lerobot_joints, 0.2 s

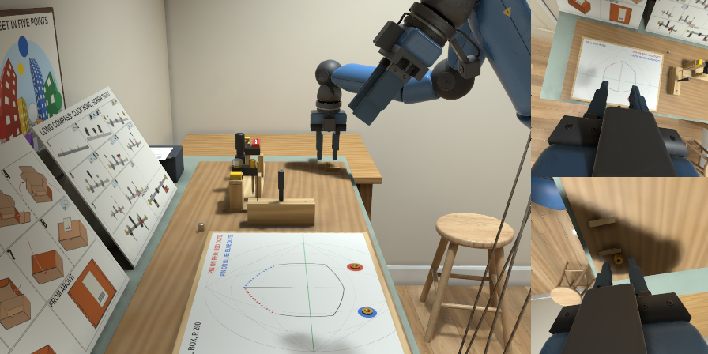R joints 32 12 83 0 -94 -122, 443 -444 46, 0 0 -100, 100 0 0, 32. L joints 10 -1 145 6 -108 -6, 457 257 320, 59 0 -81, 0 -100 0, 40. Torso joints 826. Base. Camera 574 1010 475, 3 -95 -32, -100 -3 -1
{"right_j1.pos": 32.3, "right_j2.pos": 11.6, "right_j3.pos": 82.7, "right_j4.pos": 0.1, "right_j5.pos": -94.4, "right_j6.pos": -122.2, "right_grip.pos": 34, "left_j1.pos": 9.6, "left_j2.pos": -1.0, "left_j3.pos": 144.6, "left_j4.pos": 5.9, "left_j5.pos": -107.7, "left_j6.pos": -5.7, "left_grip.pos": 42, "t1.pos": 825.9, "forward.pos": 0.0, "left.pos": 0.0, "turn_left.pos": 0.0}

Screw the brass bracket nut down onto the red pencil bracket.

{"right_j1.pos": 32.2, "right_j2.pos": 11.7, "right_j3.pos": 80.3, "right_j4.pos": 0.1, "right_j5.pos": -91.9, "right_j6.pos": -122.4, "right_grip.pos": 34, "left_j1.pos": 9.6, "left_j2.pos": -1.0, "left_j3.pos": 144.6, "left_j4.pos": 6.0, "left_j5.pos": -107.7, "left_j6.pos": -5.7, "left_grip.pos": 42, "t1.pos": 826.0, "forward.pos": 0.2, "left.pos": 0.0, "turn_left.pos": 0.0}
